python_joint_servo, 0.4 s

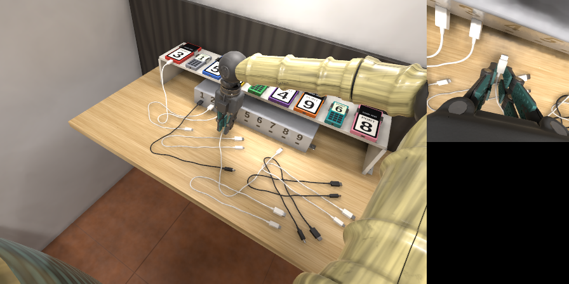R joints 100 38 67 98 95 72 -100, 774 -145 841, 0 1 -100, -38 -92 -1, 15. Torso joints 614. Camera 145 -172 1427, 68 7 -73, 16 -98 6
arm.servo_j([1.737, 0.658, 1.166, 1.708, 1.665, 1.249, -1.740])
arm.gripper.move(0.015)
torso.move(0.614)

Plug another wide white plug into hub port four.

arm.servo_j([1.733, 0.641, 1.167, 1.651, 1.679, 1.255, -1.780])
arm.gripper.move(0.000)
